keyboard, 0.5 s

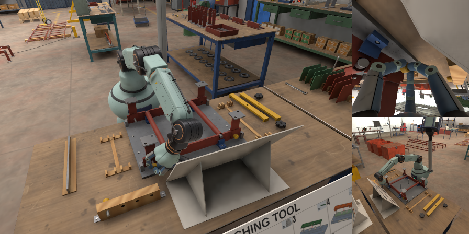R -104 624 533, -49 86 15, -60 -20 -77, 9, tips 0 -19 145, 1 1 144, -15 8 146. Base. Camera 676, -2 58 81, 100 4 0

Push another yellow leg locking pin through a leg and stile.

> a4 r1 w11 k2 j7 x9
